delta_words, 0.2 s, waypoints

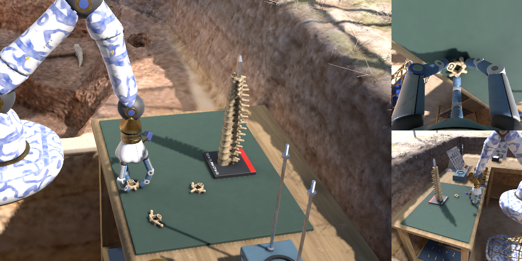R -121 1085 1480, 2 100 -3, 52 -3 -85, 37, tips 0 -26 146, 24 14 146, -23 14 146. Base. Camera 1110, 3 52 86, 100 -6 0

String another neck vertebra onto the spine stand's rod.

R right 1 up 14 close 14t500511496i486492494m515492494 B500500500
